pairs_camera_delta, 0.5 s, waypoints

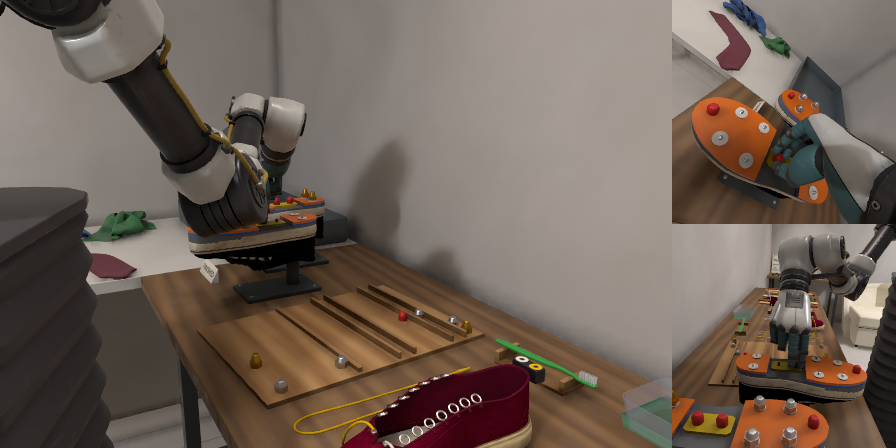R -152 -17 1135, 1 97 24, -46 -21 86, 8, tips 15 33 125, 25 56 126, 6 56 126, -10 43 56, -22 42 51. Base. Camera 418, -1 -97 -24

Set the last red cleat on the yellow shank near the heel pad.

position x=+0 y=-1 z=+0 rotation rx=+0.0 ry=-0.1 rz=+0.1 grip=+17 thumb thumb_x=+0 thumb_y=-6 thumb_z=+0 index index_x=-1 index_y=+11 index_z=-1 middle middle_x=+0 middle_y=+11 middle_z=+0 ring ring_x=+0 ring_y=-2 ring_z=+4 little little_x=+1 little_y=-2 little_z=+6 | base forward=+0 left=+0 turn_left=+0.0
